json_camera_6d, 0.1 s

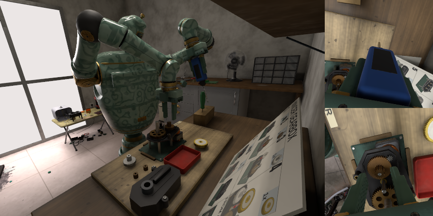R 32 36 659, 4 95 32, 76 17 -62, 36. L 176 -168 704, 29 95 11, 71 -14 -69, 42. Base. Camera 390, -6 -95 -31
{"right": {"position": [0.032, 0.036, 0.659], "rotation": [0.644, -0.269, 0.716, 0.764, 0.172, -0.622], "gripper": 0.036}, "left": {"position": [0.176, -0.168, 0.704], "rotation": [0.645, -0.276, 0.712, 0.707, -0.135, -0.694], "gripper": 0.042}, "base": [0.000, 0.000, 0.000]}

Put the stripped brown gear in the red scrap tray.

{"right": {"position": [0.032, 0.061, 0.665], "rotation": [0.644, -0.269, 0.716, 0.764, 0.171, -0.623], "gripper": 0.036}, "left": {"position": [0.176, -0.169, 0.704], "rotation": [0.645, -0.277, 0.712, 0.707, -0.135, -0.694], "gripper": 0.032}, "base": [0.000, 0.000, 0.000]}
